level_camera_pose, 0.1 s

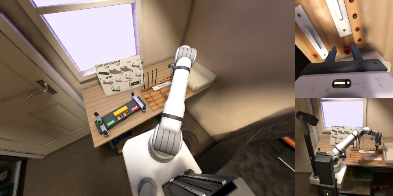R 283 689 772, 0 100 0, -28 0 96, 49. Base. Head -23 54. Camera 776, 0 81 59, 100 0 0
R571672443500600500472500596049 B500500500 E500500

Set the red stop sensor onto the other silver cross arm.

R577675448500600500467499594049
